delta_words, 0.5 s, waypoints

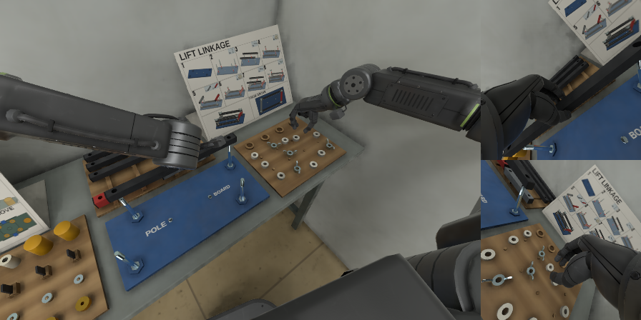R 182 420 481, 0 100 0, -79 0 61, 20, tips 13 23 104, 20 55 105, 5 55 105, -8 34 55, -17 33 50. L -154 403 329, -6 99 8, 58 10 -81, 15, tips 13 -26 105, 20 -54 105, 5 -54 105, -9 -35 47, -18 -35 43. Base. Head -20 50. Camera 541, 0 77 64, 100 0 0

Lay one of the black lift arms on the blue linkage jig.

R right 0 open 1t500499500i500500500m500500500r500500499l500500499 L down 18 tipaway 1 close 15t501485495i499508498m499507497r500500500l500500500 B500500500
